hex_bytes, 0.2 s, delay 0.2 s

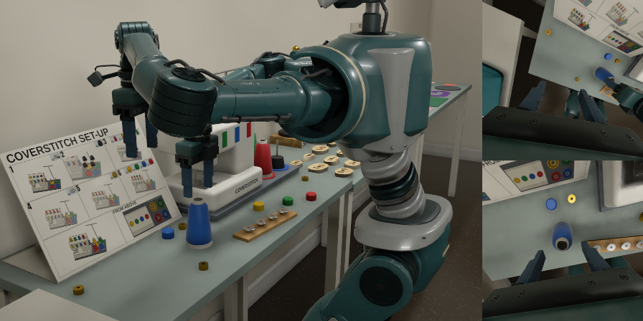R -103 452 1246, -1 100 1, 53 0 85, 70. L -195 296 1052, 1 100 1, 38 -1 92, 64. Base. Camera 599, 0 30 96, 100 0 0

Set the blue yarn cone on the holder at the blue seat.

7FE7F285480D7FC8015C28008008008008008006B9800800800
